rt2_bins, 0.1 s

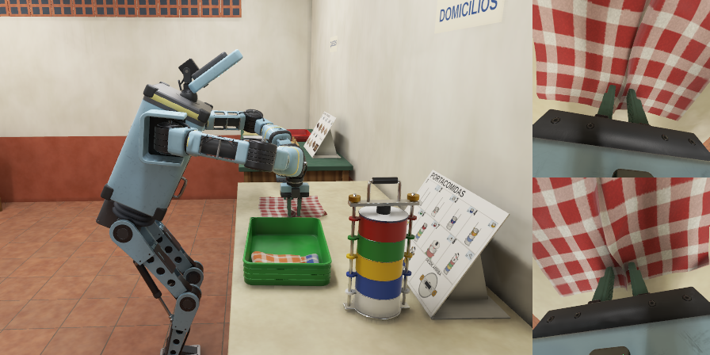R 520 -125 14, -1 1 -100, 100 -3 -1, 26. L 529 98 13, 0 0 -100, -100 3 0, 21. Base. Camera 269 -1713 580, 8 96 -25, 100 -9 0

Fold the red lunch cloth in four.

0 128 128 128 128 128 128 211 128 128 128 128 128 128 209 128 128 128
